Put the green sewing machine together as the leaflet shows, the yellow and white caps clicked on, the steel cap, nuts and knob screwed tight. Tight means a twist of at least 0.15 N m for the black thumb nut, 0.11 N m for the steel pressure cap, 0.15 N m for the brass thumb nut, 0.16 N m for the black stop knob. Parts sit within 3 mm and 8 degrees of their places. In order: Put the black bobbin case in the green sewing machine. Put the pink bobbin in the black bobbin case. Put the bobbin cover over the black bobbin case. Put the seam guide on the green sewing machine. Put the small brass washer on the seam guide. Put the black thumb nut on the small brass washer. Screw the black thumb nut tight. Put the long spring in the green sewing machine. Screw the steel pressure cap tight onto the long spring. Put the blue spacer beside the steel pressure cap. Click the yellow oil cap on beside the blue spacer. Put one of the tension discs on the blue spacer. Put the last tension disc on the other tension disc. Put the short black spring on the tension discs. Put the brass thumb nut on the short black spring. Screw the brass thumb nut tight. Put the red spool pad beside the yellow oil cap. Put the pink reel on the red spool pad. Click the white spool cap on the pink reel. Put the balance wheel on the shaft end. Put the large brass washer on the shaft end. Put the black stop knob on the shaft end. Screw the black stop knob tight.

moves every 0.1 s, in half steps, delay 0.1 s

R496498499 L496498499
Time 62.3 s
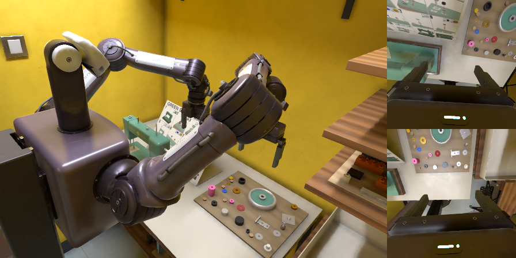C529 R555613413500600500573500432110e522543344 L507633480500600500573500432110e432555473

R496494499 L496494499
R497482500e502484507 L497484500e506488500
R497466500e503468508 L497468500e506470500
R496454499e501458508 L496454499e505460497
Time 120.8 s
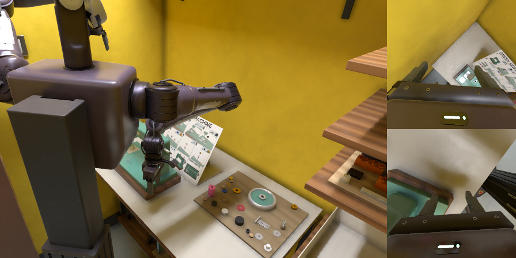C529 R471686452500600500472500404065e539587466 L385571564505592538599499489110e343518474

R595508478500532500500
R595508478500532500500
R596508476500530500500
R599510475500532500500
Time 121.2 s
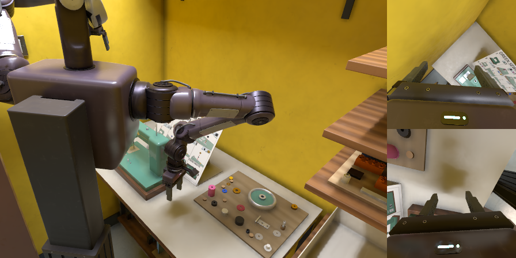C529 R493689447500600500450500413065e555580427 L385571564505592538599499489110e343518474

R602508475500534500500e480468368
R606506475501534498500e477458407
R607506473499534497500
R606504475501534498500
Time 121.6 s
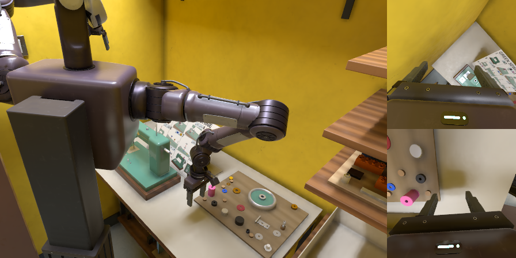C529 R515691442499600500430500428065e552573396 L385571564505592538599499489110e343518474

R604502474500536500500e476484449
R604500471500536500500e480490461
R603498473501536498500e483498470
R604496474501536498500e488498478
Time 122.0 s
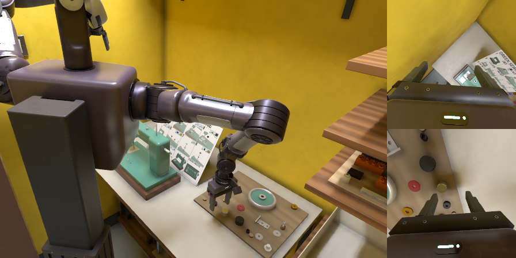C529 R539691436499600500414499450065e547568384 L386571564505592538599499489110e343519474

R603496473500538500500e495502492
R603494473498538499500e499504497
R601496472498536499500e504508505
R589506476501532498500e511510519
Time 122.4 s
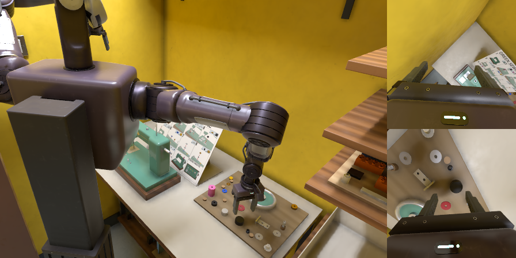C529 R563691430500600500403500476065e545568380 L385571564505592538599499489110e343518474

R572520480501526498500e516516527
R545526486500516500500e514518523
R518526495500510500500
R502516497498518499500
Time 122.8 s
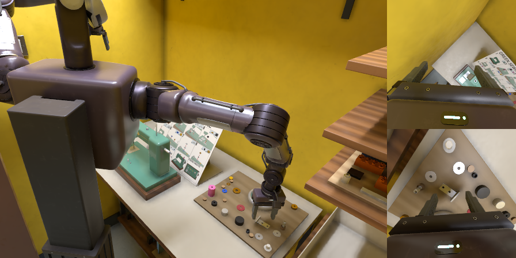C529 R580696426499600500400499497065e548572385 L386571564505592538599499489110e343519474

R500504500499534497500
R497500498501560498500
R497498498501586498500e494520487
R498498499500600500500
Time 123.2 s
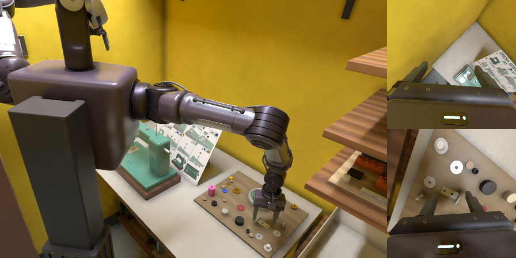C529 R580697426500600500405500532065e547574384 L385571564505592538599499489110e343519474

R498498499500604500500e491530485
R498498496500604500500
R498498499500604500500e490530486
R497498498500606500500
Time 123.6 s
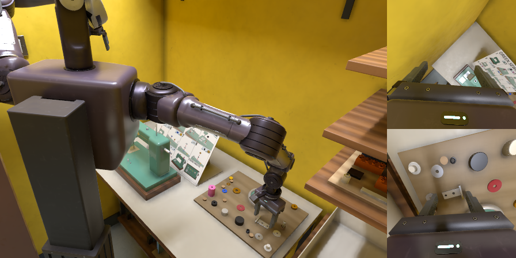C529 R580697426500600500448500585065e545579381 L386571564505592538599499489110e343519474

R498498499500606500500e487532487
R499498497500604500500
R498498499500604500500e486534489
R497498498500604500500
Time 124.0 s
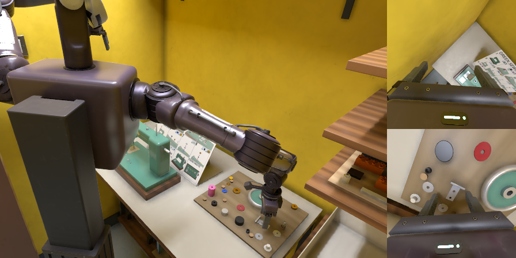C529 R580697426500600500535500594065e541588377 L385571564505592538599499489110e343518474

R498498499500604500500e484538492
R498498499500604500500
R498498499500604500500e485538498
R498498499500604500500
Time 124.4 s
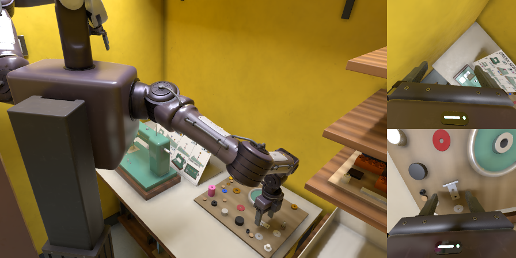C529 R580697426500600501587500549065e538594375 L386571564505592538599499489110e343518474

R498498499500606500500e493520500
R498498499500604500500
R498498499500598500500e502502504
R498498499500576500500
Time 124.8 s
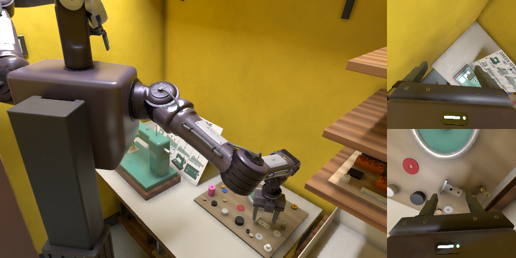C529 R580697426500600500596500472065e535599374 L386571564505592538599499489110e343519474

R498498499500552500500
R497498498500528500500
R498498499
hold
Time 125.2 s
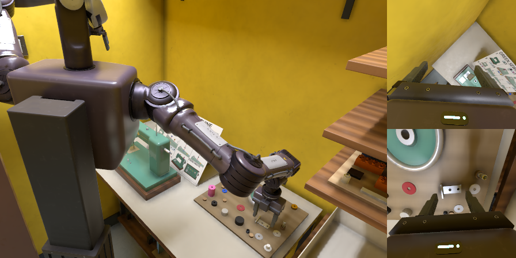C529 R580697426500600500575500434065e535600374 L386571564505592538599499489110e343518474

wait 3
R497498498
R496498500
hold
hold
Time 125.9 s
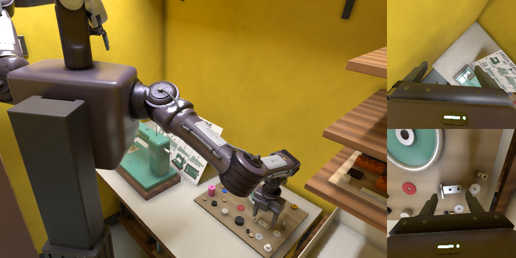C529 R579697426500600500575500434065e535600374 L385571564505592538599499489110e343518474

hold
R498510499
R500522500
R501526498
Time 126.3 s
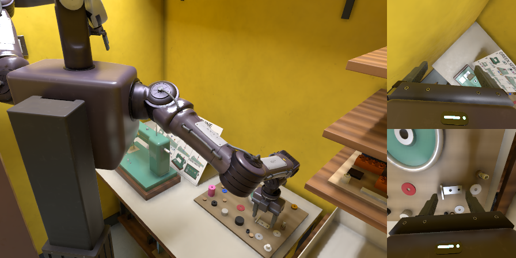C529 R580700426500600500575500434065e536601375 L385571564505592538599499489110e343518474

R501524498
R498514499
R497502498
hold
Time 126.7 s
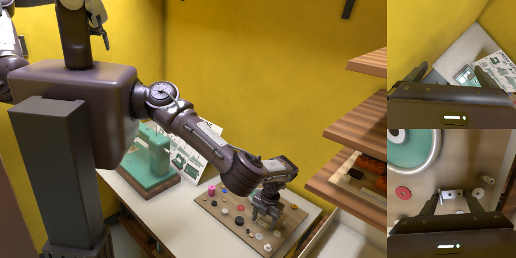C529 R580703427500600500576500434065e536602376 L386571564505592538599499489110e343518474

hold
R498498499500500500460
R498498499500500500460
R498498499500500500460
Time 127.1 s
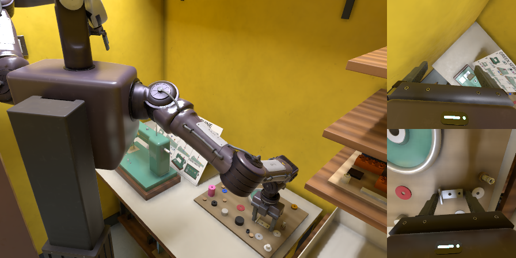C529 R580703426500600500575500434065e536602376 L385571564505592538599499489110e343518474

hold
R498498499500500500460
R498498499500500500490
R498496499500500500490
R498486499501500498490
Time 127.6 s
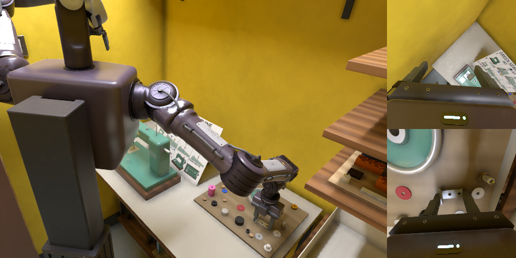C529 R580703426500600500575500434052e536601376 L385571564505592538599499489110e343518474

R498472499
R498452496500500500500
R498436496e508464491
R497446498e513454494
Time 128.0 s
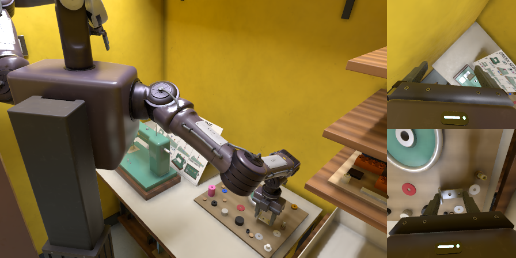C529 R580696426500600500575500434052e536599374 L386571564505592538599499489110e343518474

R497464501500498500500e514460500
R498482499500484500500e511474502
R498492499500464500500
R498498499500438500500
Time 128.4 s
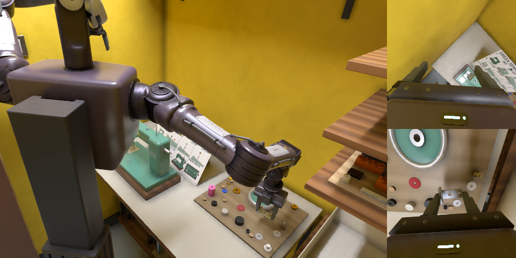C529 R580689426500600500581500442052e538591373 L386571564505592538599499489110e343519474

R498498499500414500500e512474508
R498498499500402500500
R497498498500400500500e512472510
R497498498500398500500
